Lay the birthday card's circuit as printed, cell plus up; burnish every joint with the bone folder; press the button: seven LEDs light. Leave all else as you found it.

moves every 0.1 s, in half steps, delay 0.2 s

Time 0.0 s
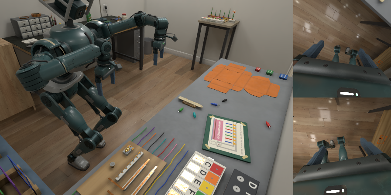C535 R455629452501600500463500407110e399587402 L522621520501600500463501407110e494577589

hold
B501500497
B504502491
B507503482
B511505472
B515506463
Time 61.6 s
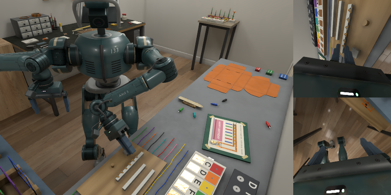C535 R405629406500600500401500488110e334587430 L489650371560564452454577544015e520588424

L512514496
L509508495
L507504497
hold
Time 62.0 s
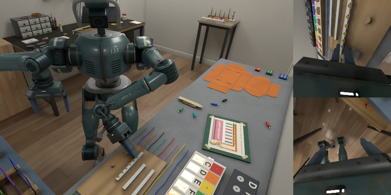C535 R405629406500600500401500488110e334587430 L492654370561564453453577544015e522590424

L502500499
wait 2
L500498500
hold
L500496500
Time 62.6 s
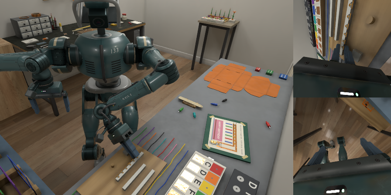C535 R405629406500600500401500488110e334587430 L493654370561564453453577544015e522590424

L500494500
L500490500
L500488500
L500478500
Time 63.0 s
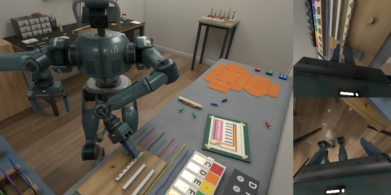C535 R405630406500600500401500488110e334587430 L493653370561564453453577544015e522589424

L504470502500502500497
L525470508503506503500e534470517
L552476517505510506500
L577484526508514509497
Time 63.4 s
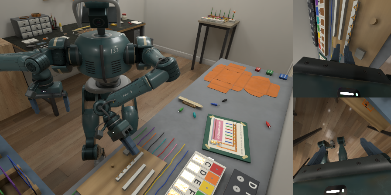C535 R405630406500600500401500488110e334587430 L493649370561564452454577544014e523587424

L592494531509516511500
L599500534510516510500
L599500534509516508500e603494584
L599500534509516508500e595496593
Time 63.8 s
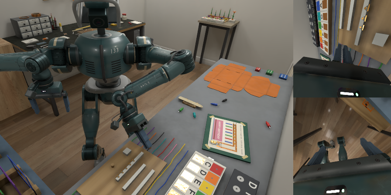C535 R405630406500600500401500488110e334587430 L508645375552570450454572552007e542582434

L600500535510518510500e591506604
L600500535510516510503e582516609
L600500535510516510503e570524610
L597500535509516508497e556528609
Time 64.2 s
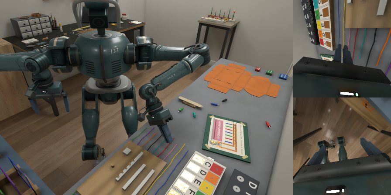C535 R405630406500600500401500488110e334587430 L529645382541576450457565563007e563582453

L597500535511516507500e543530601
L601500537511516507500e532534597
L600498535511516507500
L600500535511516507500
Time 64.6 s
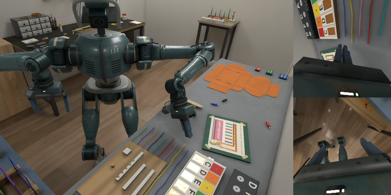C535 R405630406500600500401500488110e334587430 L550645389530582451461557572005e576588476

L602498534511518507500
L600500535512518506500
L599500534512518506500
L597500535512516506500
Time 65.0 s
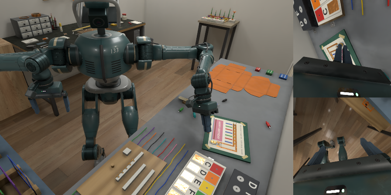C535 R405629406500600500401500488110e334587430 L571645397519587455467549581005e580595494

L598500536512516506500
L597504535512518503500
L592510531512518503500
L567520523510514502500
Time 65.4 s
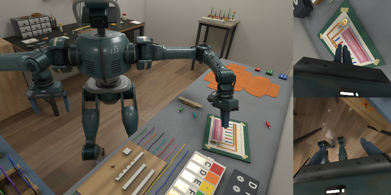C535 R405629406500600500401500488110e334587430 L592645404509592461475540588005e580599500

L542532515510510502500
L519534508508508501500
L504530505506504501500
L499522506507502499500
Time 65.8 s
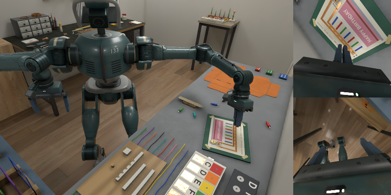C535 R405629406500600500401500488110e334587430 L607650409503595468484532593005e580598497

L498518507513500500500
L496512508520500502500
L494508512524500504500
L494504515524500504500
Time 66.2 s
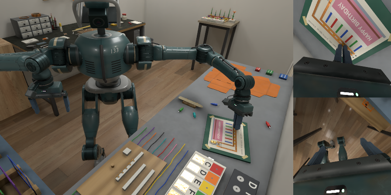C535 R405629406500600500401500488110e334587430 L607655411502597474486526596005e580597495

L496502514521500504500
L497500512517500502500
L498500510512500503500
hold
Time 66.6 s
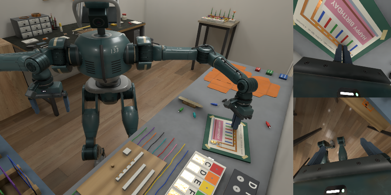C535 R405629406500600500401500488110e334587430 L606656414499600490486509599005e579595488

L501500502503500500500
L500500500
hold
hold
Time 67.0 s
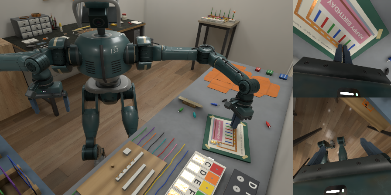C535 R405629406500600500401500488110e334587430 L606656415498600496485503599005e579595486

hold
hold
L500504503503500500500
L501506504506500501500
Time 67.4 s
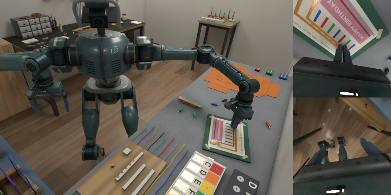C535 R405629406500600500401500488110e334587430 L606656415498600497486503599005e579595486

L499506506506500501500
hold
L500502503
L500504503
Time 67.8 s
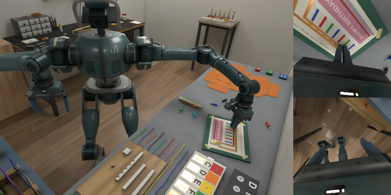C535 R405630406500600500401500488110e334587430 L606657416498600500485500599005e579595485

hold
L500502500
L500502500
L500504500
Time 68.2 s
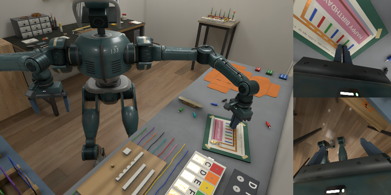C535 R405629406500600500401500488110e334587430 L606657416498600500486500599005e579595485

hold
L500506500
hold
hold
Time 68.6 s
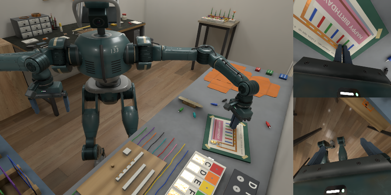C535 R405629406500600500401500488110e334587430 L606658416498600500486500599005e579595485

hold
L500490500500498500510
L497474500497498500500
L481452492490492498500
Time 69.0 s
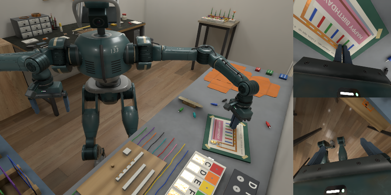C535 R405630406500600500401500488110e334587430 L606658416498600500485500599005e579595485

L459442484483488495500
L432452473481484492500
L412472463481484492500e500496526
L401490456481484492500
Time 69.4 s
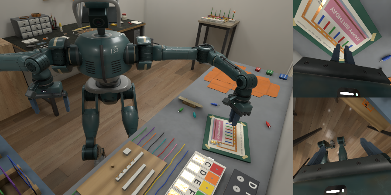C535 R405629406500600500401500488110e334587430 L602649414500600493480507598015e579595490

L401498456482484494500
L399502458482484494500
L399500458482486494500
L399500458484486493500
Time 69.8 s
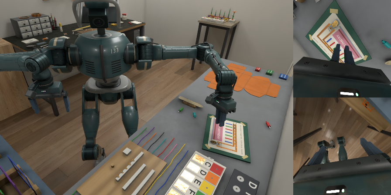C535 R405629406500600500401500488110e334587430 L582646406508598480470522593015e579594492

L401500459484486493500e489476448
L401502459485484491500e485468440
L402500458484484490500e478468428
L402502458484484490500e469470417
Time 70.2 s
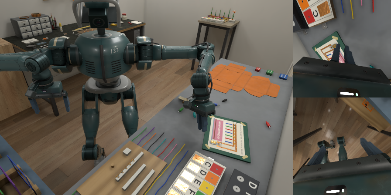C535 R405629406500600500401500488110e334587430 L560645397517593469462535586015e578591484

L401502459484484490500e460474409
L401500459485486491500e449474405
L401500459485486491500e436476400
L402500458486484488500e424480399
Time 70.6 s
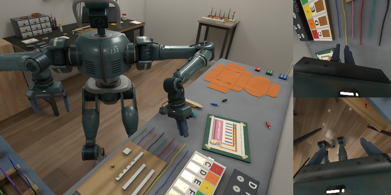C535 R405629406500600500401500488110e334587430 L539645388528587461456548576015e571584466

L402500458486484488500e414486402
L401500459486484488500e402492407
L401500459486486488500e393498414
L401502459487486487500
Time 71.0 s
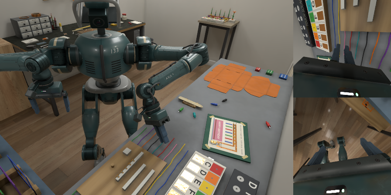C535 R405629406500600500401500488110e334587430 L519645380539580455453559565015e555580445

L403504459487484487500
L413510465487486487500
L426514472487488487500
L451518480490490490500
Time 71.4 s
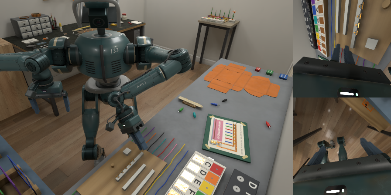C535 R405629406500600500401500488110e334587430 L498646371552572453452570553015e532581429

L473522488495494494500
L491516495497496497500
hold
hold
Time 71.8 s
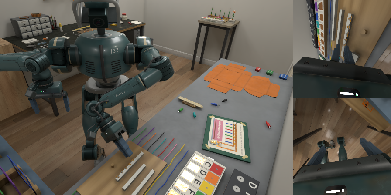C535 R405630406500600500401500488110e334587430 L486650366560564453453576545015e516587423

hold
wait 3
L507510499
L513518500e506502501
L514520499
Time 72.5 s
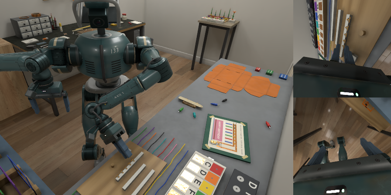C535 R405629406500600500401500488110e334587430 L486650366561564453454577544015e515587422

L513512497
L510508497
L507504497
hold
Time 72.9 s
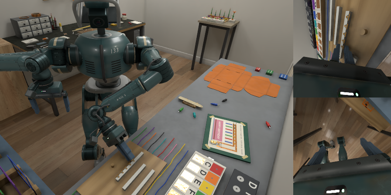C535 R405629406500600500401500488110e334587430 L489654366561564453454577544015e516588423

L502500499
hold
hold
L500498500
L500496500
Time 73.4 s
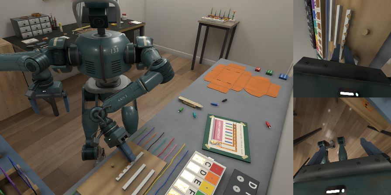C535 R405630406500600500401500488110e334587430 L490654365561564453454577544015e517589423

L500494500
L500494500
L500492500
L500490500
